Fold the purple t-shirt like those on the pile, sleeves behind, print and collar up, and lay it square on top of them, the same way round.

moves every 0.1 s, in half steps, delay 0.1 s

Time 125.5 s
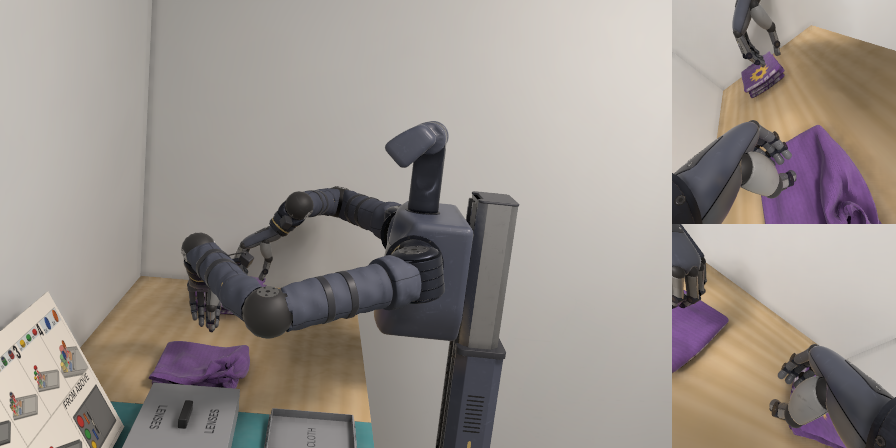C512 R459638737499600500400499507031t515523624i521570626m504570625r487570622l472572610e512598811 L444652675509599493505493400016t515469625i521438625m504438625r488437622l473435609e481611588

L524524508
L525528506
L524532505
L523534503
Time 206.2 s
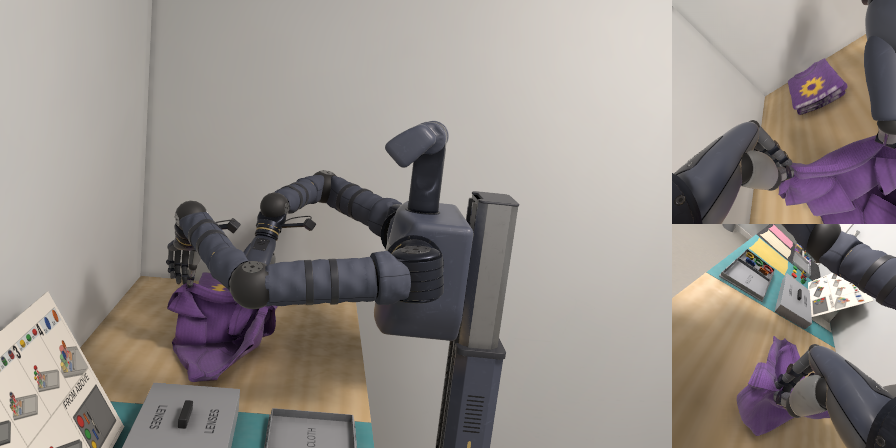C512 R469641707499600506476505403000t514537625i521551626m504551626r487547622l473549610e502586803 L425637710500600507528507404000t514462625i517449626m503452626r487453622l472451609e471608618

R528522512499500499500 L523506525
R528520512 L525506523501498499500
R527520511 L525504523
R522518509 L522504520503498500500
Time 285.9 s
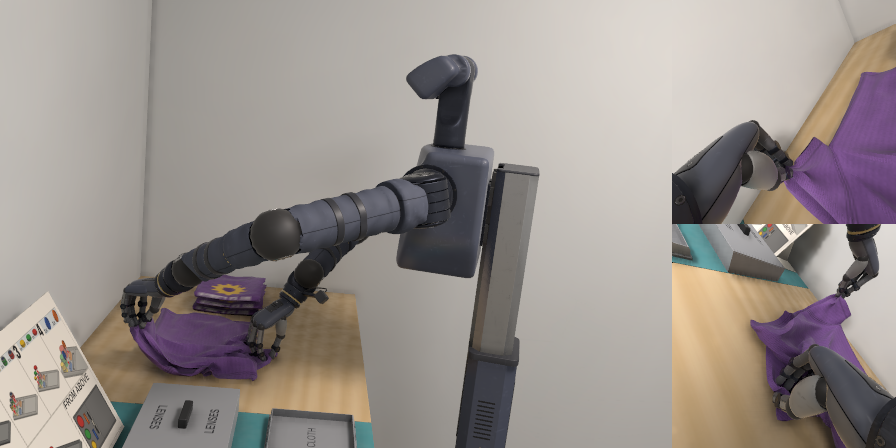C512 R476675693499600500415499448008t515536625i521559626m504559625r488556622l472559609e524610781 L405649664477596515580528446000t512462625i518450625m503450625r488453622l473451609e482574588

Rt500505500i500494500m500496501r500494500l500495500
Rt500505500i500494500m500496501r500494500l500495500
R503508503t500505500i500494500m500495500r500494499l500495500
Rt500507500i500493499m500494500l500495500
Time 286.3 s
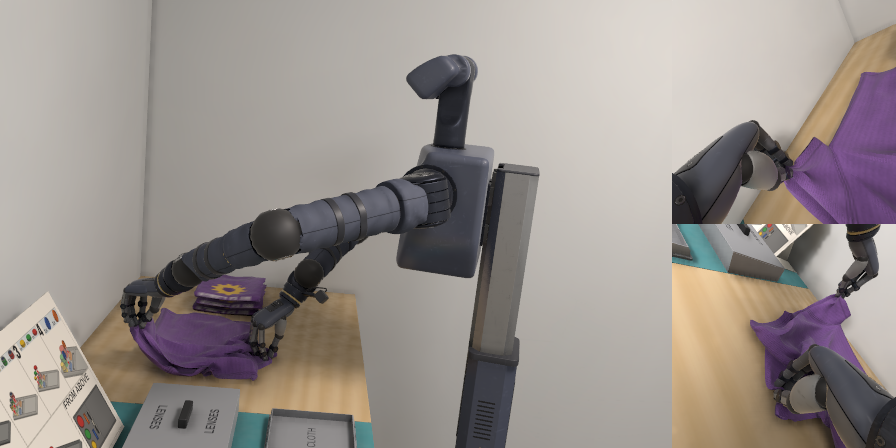C512 R476675693499600500415499448000t515539625i521554626m504554626r487549622l472553609e524610781 L405649664477596515580528446000t512462625i518450625m503450625r488453622l473451609e482574588

R503508503i500492498m500494500
R503506503t500504499i500497499m500494500
Rt501513496i499490497m500496498
Rt502522493i499487495m501495497
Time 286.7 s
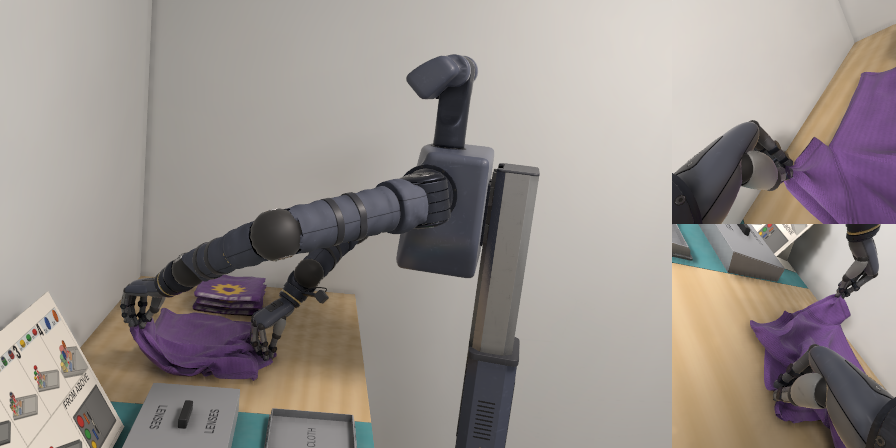C512 R476674693499600500415499448000t515538627i521552626m504550626r488547621l472549609e524610781 L405649664477596515580528446000t512462625i518450625m503450625r488453622l473451609e482574588

Rt503530489i498484493m501493496 L500500500
hold
hold
hold
R501506501
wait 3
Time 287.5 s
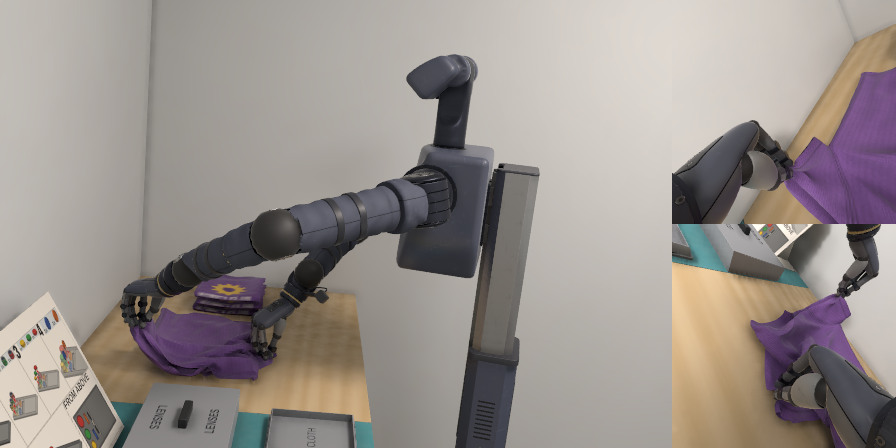C512 R476675693499600500415499448000t514540626i520553626m504550626r488547621l472549609e524610781 L405649664477596515580528446000t512462625i518450625m503450625r488453622l473451609e482574588

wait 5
R504502499 L497498500499500501500
R510496496501498499500 L496496501497500503500
R517484489501496499500 L494492503494500506500
R523472484501494499500 L491488503493502510500
R530458477503492500500 L489482505491502511500
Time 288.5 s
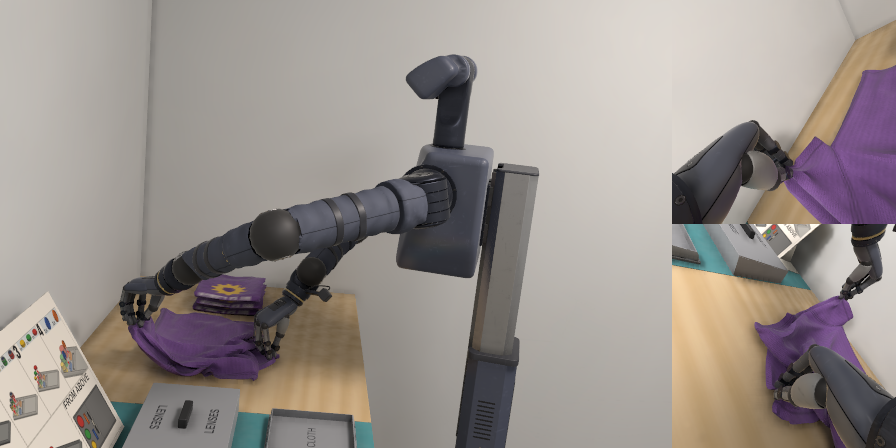C512 R479672692500600501416501446000t514540626i520553626m504551626r488547621l472549609e524610781 L404648664474596512579528445000t512462625i518450625m503450625r488453622l473451609e482575589

R536448474504490499500 L487480507488502514500
R536440480507488499500 L486474511490504515500
R534434487507488499500e473470495 L486470511493506515500
R530430494507490499500e472464499 L486464514497508514500
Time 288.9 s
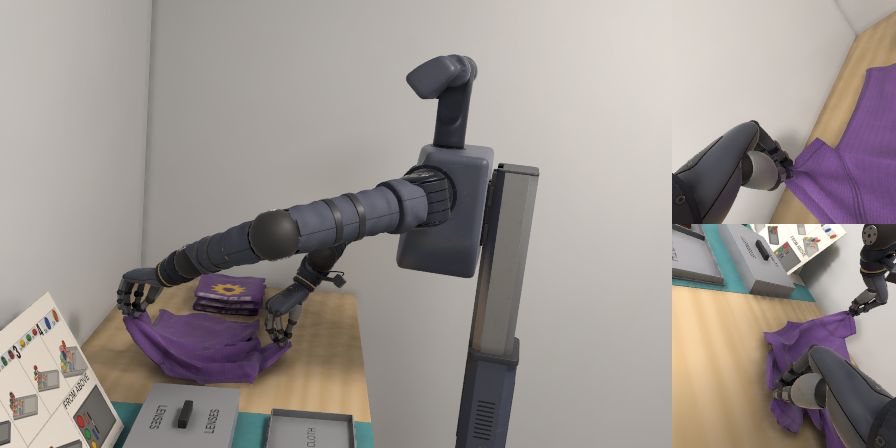C512 R486661687500600505420503440000t514540626i520553626m504550626r488547621l472549609e521607780 L400643666464593506574532441000t512462625i518450625m503450625r488453622l473451609e481575590

R528428498507492499500e473462498 L485460517500508514500
R527426499509490497500 L485458519500508514500
R525426501510490499500 L487458524501508513500
R524424502510490499500 L485454528504508513500
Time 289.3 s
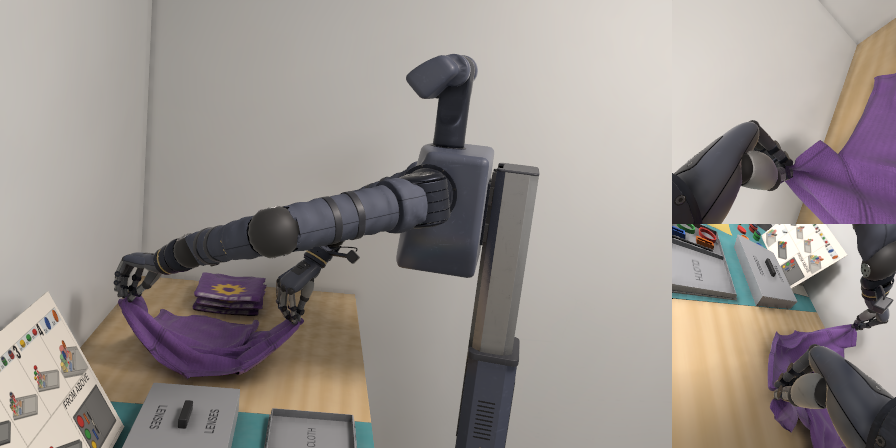C512 R492645687500599510424507435000t514540626i520553626m504551626r488547621l472549609e515599780 L397634669455589508567539437000t512462625i518450625m503450625r488453622l473451609e481574590

R524422505510492499500 L487452529504508513500
R522422506511492497500 L488450534504508513500
R521420508511492497500e468444487 L488444536507510513500
R518418510511492497500 L488442539507510513500
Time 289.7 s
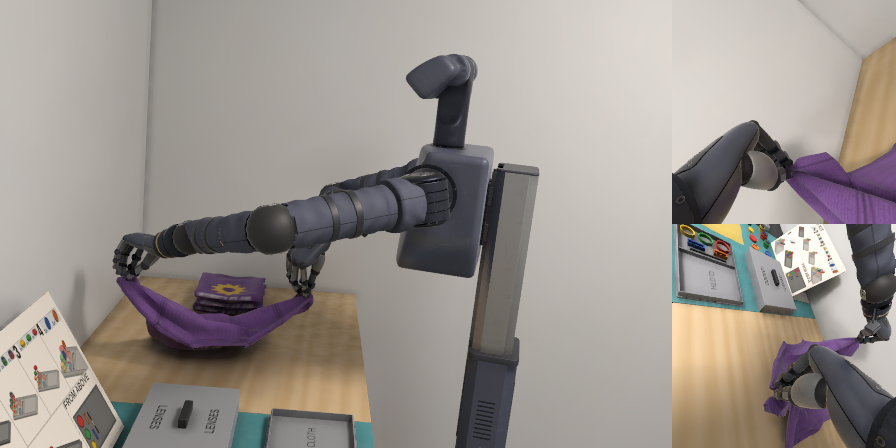C512 R497628688500598518429513431000t514540626i520553626m504551626r488547621l472549609e509590777 L394624677448584514559547434000t512462625i518450625m503450625r488453622l473451609e480573592

R514418512511492497500 L488440542508510512500
R511422514511492497500 L491442542510510510500
R508428517513494499500 L491446539510510510500
R505440514510496499500 L492454535508508509500
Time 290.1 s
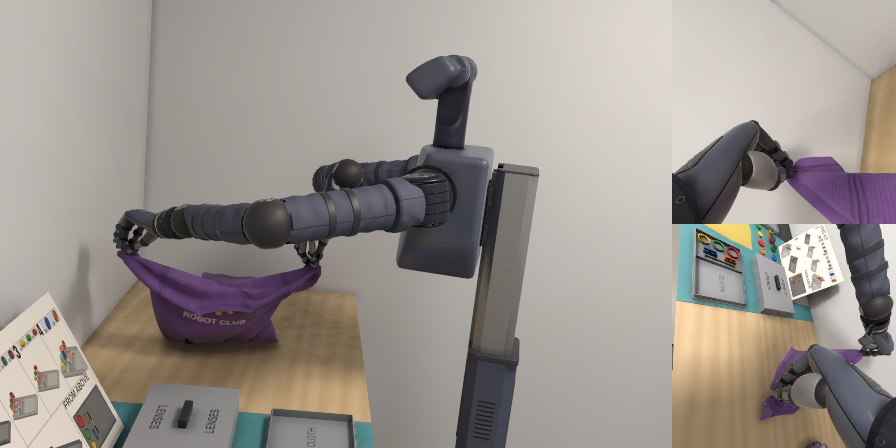C512 R500611692500597526433519428000t514540626i520553626m504551626r488547621l472549609e504578775 L391611686443579523550555433000t512462625i518450625m503450625r488453622l473451609e478571595

R503452511507496499500 L497464528508506506500
R501468510 L498474518506504503500
R500480506504498499500 L498484513503504503500
R498490504
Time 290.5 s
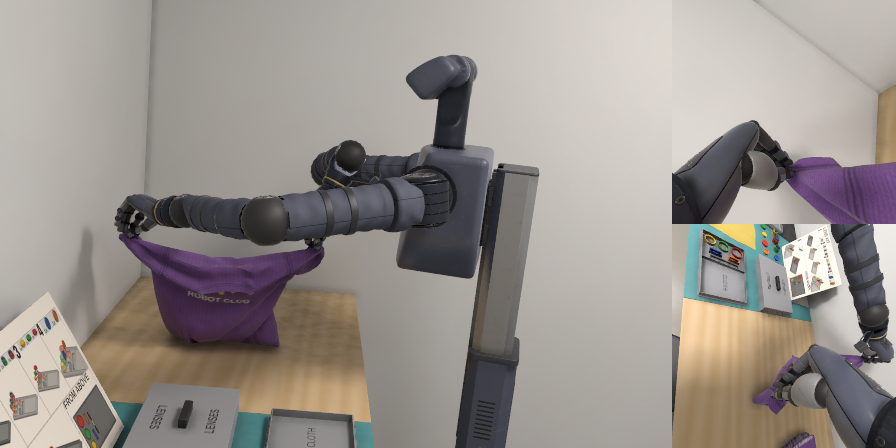C512 R500602694500595531435523428000t514540626i520553626m504551626r488547621l472549609e502569774 L390603692441575529544561434000t512462625i518450625m503450625r488453622l473451609e476570598

hold
hold
hold
hold
